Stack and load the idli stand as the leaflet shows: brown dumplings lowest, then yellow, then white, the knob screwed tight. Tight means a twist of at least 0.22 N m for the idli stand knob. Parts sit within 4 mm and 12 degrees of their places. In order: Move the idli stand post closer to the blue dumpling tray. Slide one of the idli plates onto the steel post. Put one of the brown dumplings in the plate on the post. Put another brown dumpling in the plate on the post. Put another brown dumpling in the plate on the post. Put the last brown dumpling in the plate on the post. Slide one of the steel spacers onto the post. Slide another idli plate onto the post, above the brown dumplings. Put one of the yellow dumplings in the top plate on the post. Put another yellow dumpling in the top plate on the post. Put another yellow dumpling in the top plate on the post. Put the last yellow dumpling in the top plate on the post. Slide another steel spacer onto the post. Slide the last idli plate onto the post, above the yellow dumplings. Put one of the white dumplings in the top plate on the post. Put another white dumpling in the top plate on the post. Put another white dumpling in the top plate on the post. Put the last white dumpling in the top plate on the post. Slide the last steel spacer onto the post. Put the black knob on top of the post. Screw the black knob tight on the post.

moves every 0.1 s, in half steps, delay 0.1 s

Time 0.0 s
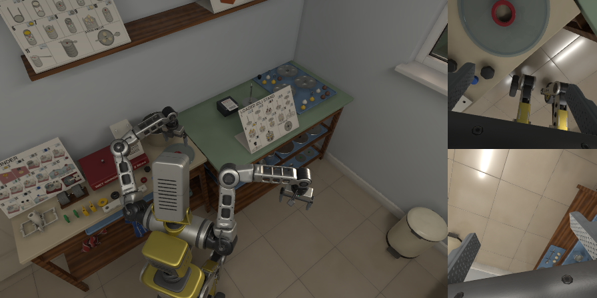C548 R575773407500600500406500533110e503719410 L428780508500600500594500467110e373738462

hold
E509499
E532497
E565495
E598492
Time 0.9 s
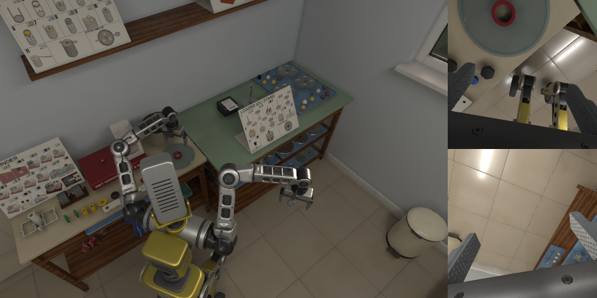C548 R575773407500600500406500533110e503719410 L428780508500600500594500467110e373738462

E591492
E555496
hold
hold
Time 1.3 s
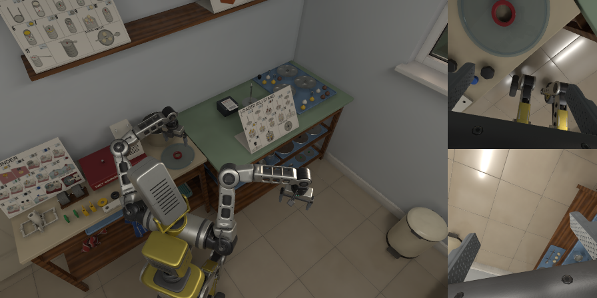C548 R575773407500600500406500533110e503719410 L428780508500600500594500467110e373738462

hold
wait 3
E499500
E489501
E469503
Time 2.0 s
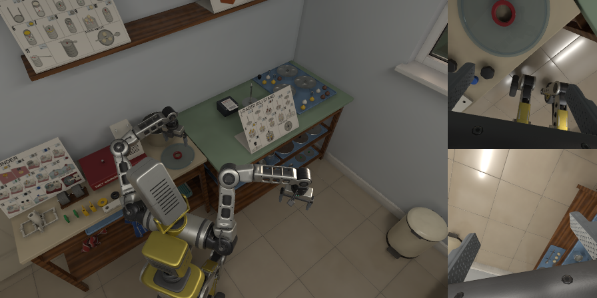C548 R575773407500600500406500533110e503719410 L428780508500600500594500467110e373738462

E443506
E415509
E390513
E367515
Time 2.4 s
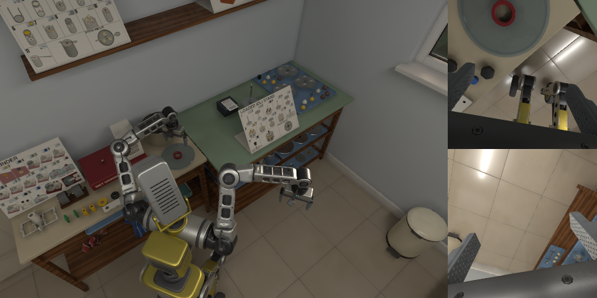C548 R575773407500600500406500533110e503719410 L428780508500600500594500467110e373738462

E349517
E335519
E327520
E325520
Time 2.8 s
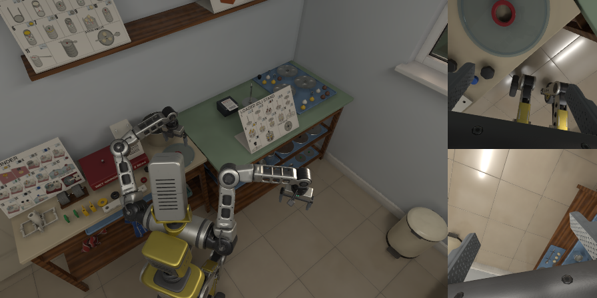C548 R575773407500600500406500533110e503719410 L428780508500600500594500467110e373738462

E329519
E338518
E352517
E372515
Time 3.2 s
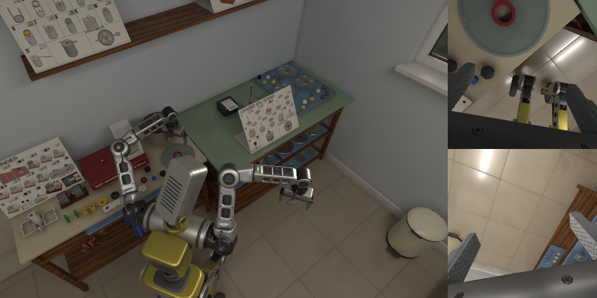C548 R575773407500600500406500533110e503719410 L428780508500600500594500467110e373738462

E395512
E422509
E451505
hold
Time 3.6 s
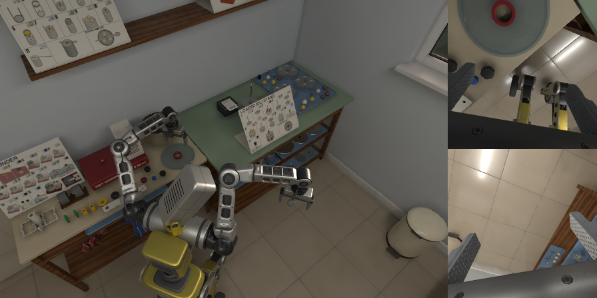C548 R575773407500600500406500533110e503719410 L428780508500600500594500467110e373738462

hold
hold
hold
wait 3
R500496500 L500496500
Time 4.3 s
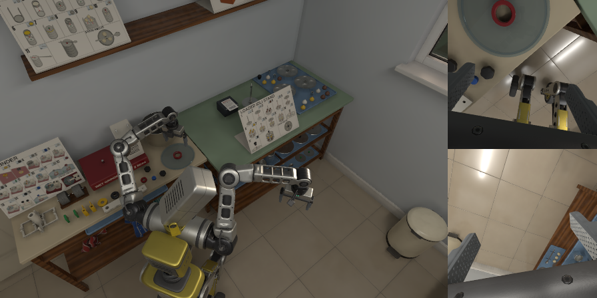C548 R575773407500600500406500533110e503719410 L428780508500600500594500467110e373738462

R500484500e500484500 L500484500e500484500
R500470500e500468500 L500470500e500468500
R500458500e500458500 L500458500e500458500
R500450500e501458498 L500450500e502456499
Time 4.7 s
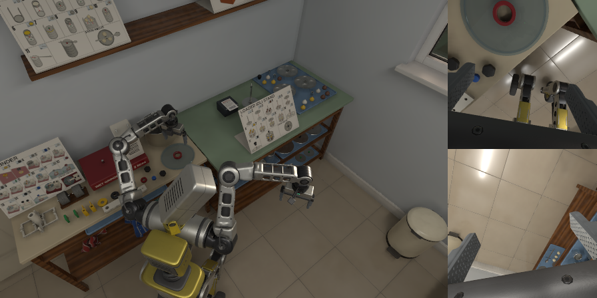C548 R575769407500600500406500533110e503716410 L428776508500600500594500467110e373735462

R500450500e501458498 L500450500e502456499
R500456500e500460500 L500456500e500458500
R500460500e500460500 L500460500e500460500
R500460500e500460500 L500460500e500460500
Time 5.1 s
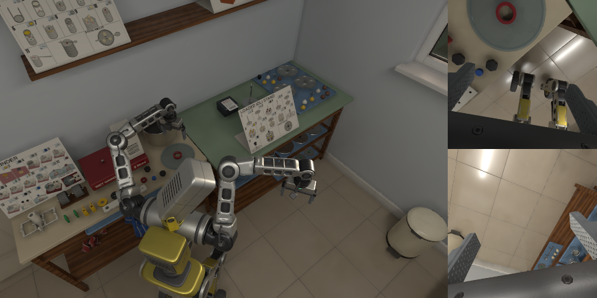C548 R575759407500600500406500533110e503707410 L428766508500600500594500467110e374725462

R500460500e500460500 L500460500e500460500
R500460500e500460500 L500460500e500460500
R500462500e500460500 L500462500e500462500
R500462500e500460500 L500462500e500462500
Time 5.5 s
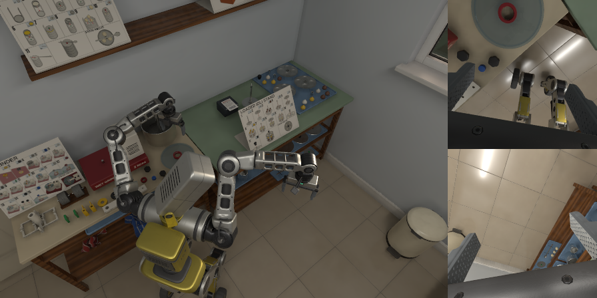C548 R575750407500600500406500533110e503698409 L428756508500600500594500467110e374717462

R500462500e500460500 L500460500e500460500
R500462500e499460502 L500462500e500460500
R500466500e499460502 L500466500e498462501
R500476500e499466502 L500478500e495468503
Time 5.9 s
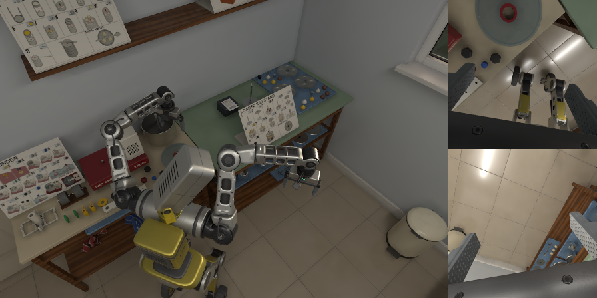C548 R575741407500600500406500533110e503690410 L428748508500600500594500467110e374708462

L500490500
hold
hold
L500498500
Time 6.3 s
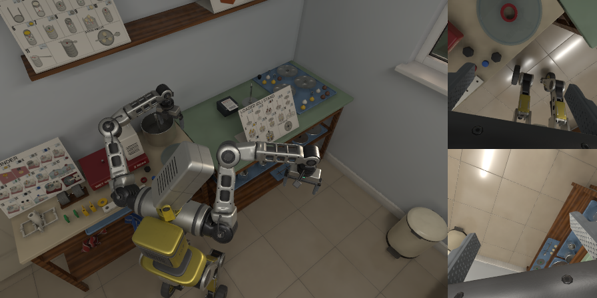C548 R575739407500600500406500533110e503685410 L428746508500600500594500467110e373704462

hold
hold
B500500502
B500500506
B500500511
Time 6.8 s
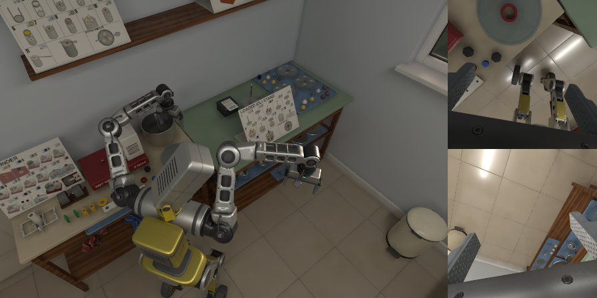C548 R575739407500600500406500533110e503685410 L428746508500600500594500467110e373704462

B500500516
B500500521
B500500525
R499500502 L498500499 B500500530
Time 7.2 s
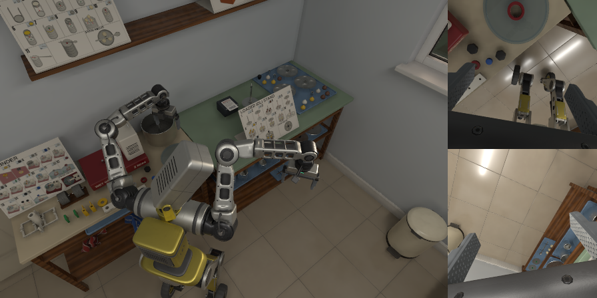C548 R574739413500600500404500529110e501685413 L421746507500600500596500471110e369704459

B500500534
B500500538
B500500542
B500500546
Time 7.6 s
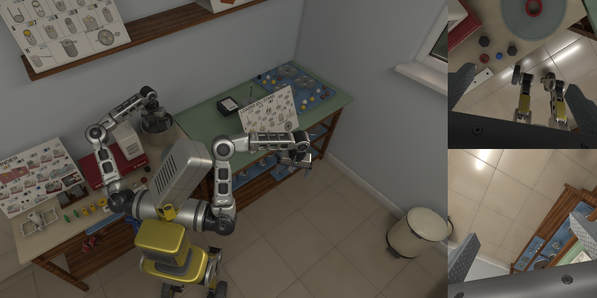C548 R569739426500600500402500519110e497685419 L408746504500600500598500481110e361704451

B500500550
B500500554
B500500558
L498500499 B500500561
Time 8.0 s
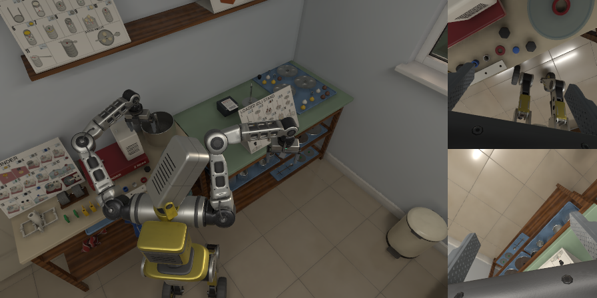C548 R560739445500600500400500504110e490685426 L389746498500600500600500496110e350704438

B500500564
R499500502 B500500567
B500500571
B500500573
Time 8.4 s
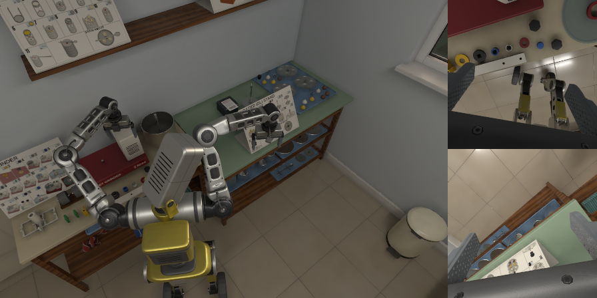C548 R544739466500600500401500485110e479685435 L366746485500600500599500515110e339704419

B500500576
B500500578
B500500580
B500500581
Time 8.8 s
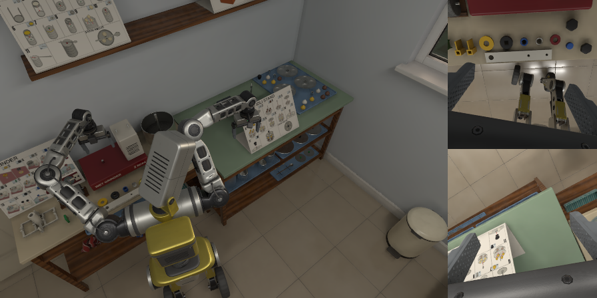C548 R523739485500600500406500466110e464685442 L345746468500600500594500534110e331704395

B500500583
B500500585
B500500586
L499500498 B500500586
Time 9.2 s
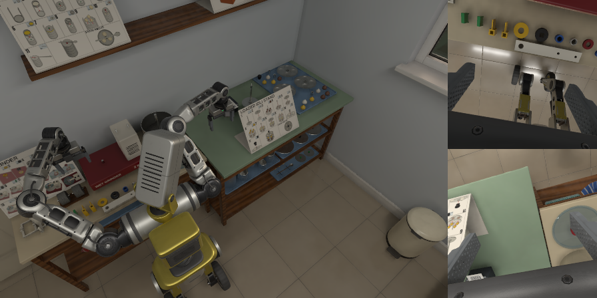C548 R493739501500600500417500444110e446685445 L325746441500600500583500556110e329704367

B500500587
B500500588
B500500588
B500500587
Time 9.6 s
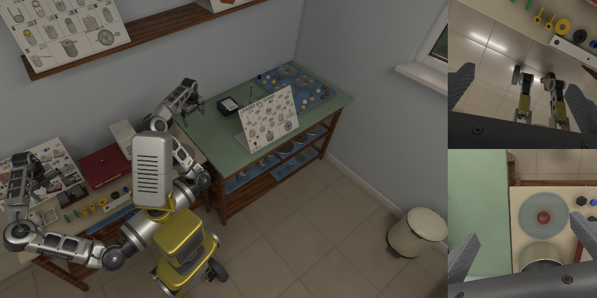C548 R453739511500600500437500422110e427685444 L310746404500600500563500578110e335704337

B500500587
B500500587
B500500586
B500500584
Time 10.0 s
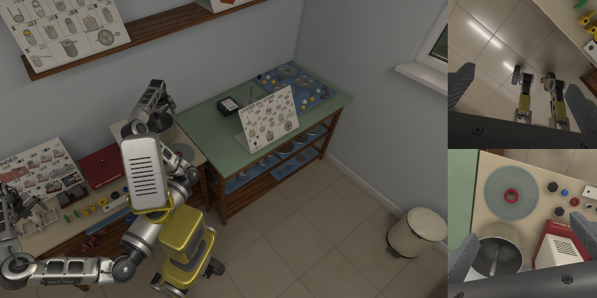C548 R422739510500600500457500410110e409685437 L306746373500600500543500590110e348704311

B500500583
B500500582
B500500580
B500500577
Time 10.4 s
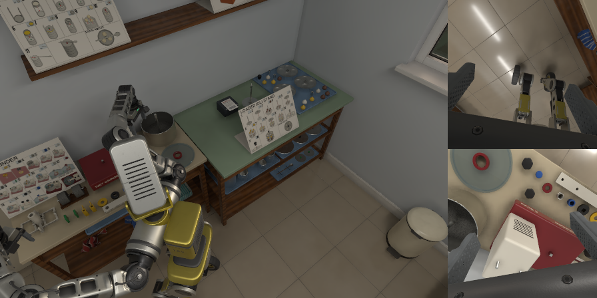C548 R384739499500600500484500401110e394685427 L312746335500600500516500599110e366704289

B500500575
B500500573
B500500570
B500500567
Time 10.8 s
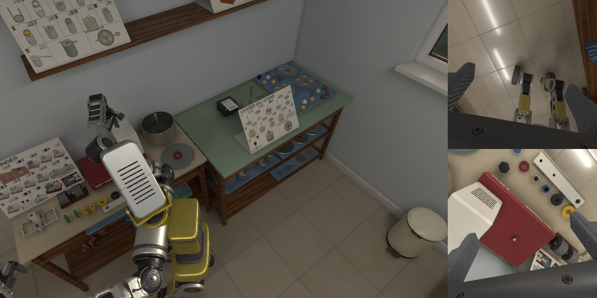C548 R357739482500600500507500400110e383685415 L324746306500600500493500600110e387704274

L499500501 B500500564
B500500561
B500500558
B500500554
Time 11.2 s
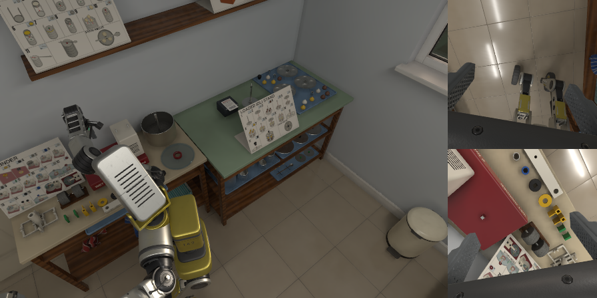C548 R337739464500600500526500403110e376685403 L339746285500600500474500596110e407704266

B500500550
R501500502 B500500546
B500500542
B500500537
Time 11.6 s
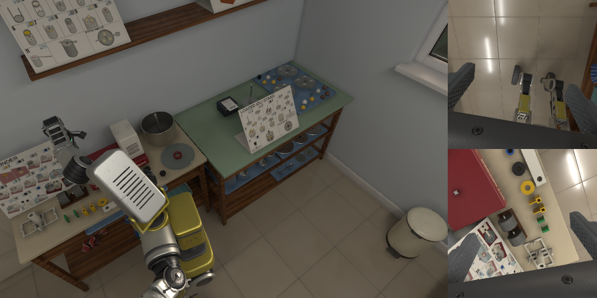C548 R325739447500600500541500409110e372685392 L353746270500600500459500591110e424704262

L498498501 B500500533
B500500529
B500500525
R501500502 B500500520
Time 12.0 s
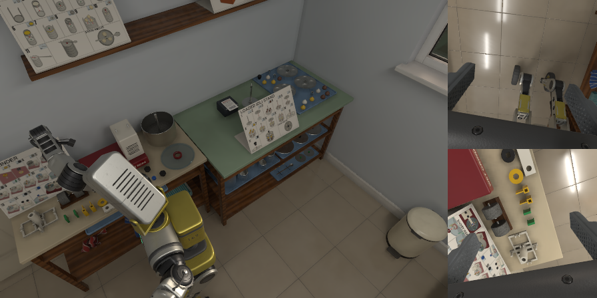C548 R318739434500600500550500413110e370685385 L364746261500600500450500587110e435704261

B500500516
R501500502 L499500503 B500500511
B500500506
hold
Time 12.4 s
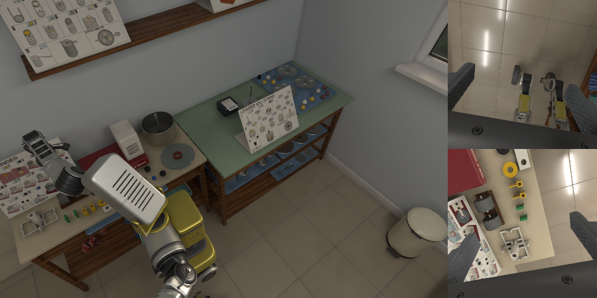C548 R315739428500600500554500416110e370685382 L370746258500600500446500584110e441704261

hold
hold
B498500500
B495500501
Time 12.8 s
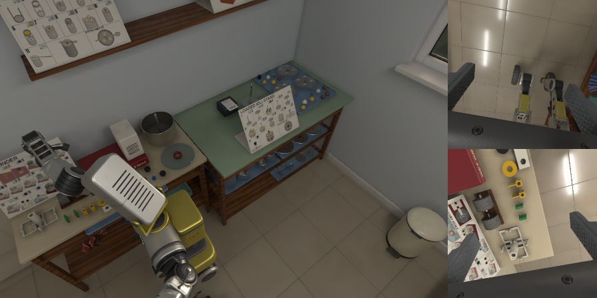C548 R315739428500600500554500416110e370685381 L370746258500600500446500584110e441704261

B491500501
B487500500
B483500500
B479500500
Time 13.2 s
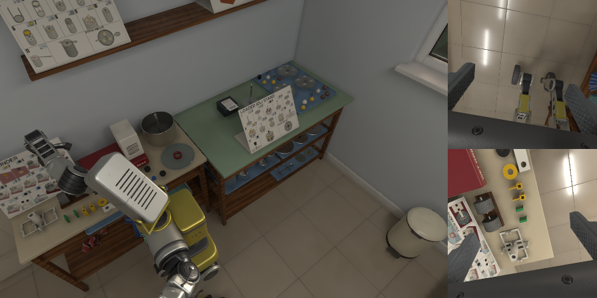C548 R318739430500600500554500416110e373685383 L373746260500600500445500584110e444704263

B474500500
B470500501
B467500501
B464500501
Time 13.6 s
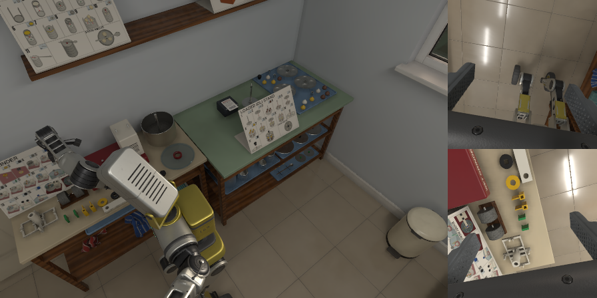C548 R327739435500600500555500416110e382685389 L382746265500600500445500584110e453704268

B460500500
B456500500
B453500501
B450500501
